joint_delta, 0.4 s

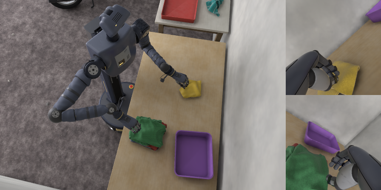R joints 49 82 -70 138 21 -47 68, 458 -252 972, 30 7 -95, 93 22 31, 20, tips 15 29 124, 21 65 126, 4 65 125, -13 64 121, -27 66 109. L joints -14 19 -11 124 -23 -54 43, 476 259 842, 42 11 -90, -87 -23 -43, 0, tips 14 -42 123, 22 -52 126, 4 -53 125, -13 -53 122, -28 -55 109. Torso joints 720. Base. Camera 837 -553 2382, -32 32 -89, 74 67 -2

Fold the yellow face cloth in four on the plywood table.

R500500500500500500500499t500499500i500500500m500500500r500500500l500500500 L527499495492538444479531t500518501i499482500m500483500r500484500l500485500 B500500500
